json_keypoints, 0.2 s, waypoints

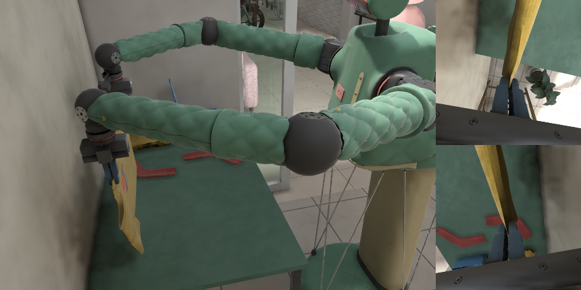R 943 -202 388, -1 0 -100, 100 -1 -1, 4. L 947 235 387, 0 1 -100, -100 1 0, 4. Base. Camera 791 1054 923, -13 -85 -50, -98 19 -7
{"right": {"points": [943.9, -202.7, 508.1, 931.3, -202.3, 388.2, 955.1, -202.5, 388.0]}, "left": {"points": [947.5, 233.6, 507.4, 935.4, 234.6, 387.5, 959.1, 234.4, 387.4]}, "base": [0.0, 0.0, 0.000]}

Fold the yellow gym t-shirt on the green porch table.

{"right": {"points": [944.1, -202.8, 508.1, 933.3, -202.4, 388.2, 953.3, -202.6, 388.0]}, "left": {"points": [947.5, 233.8, 507.6, 936.3, 234.8, 387.6, 957.9, 234.5, 387.6]}, "base": [0.0, -0.2, 0.000]}
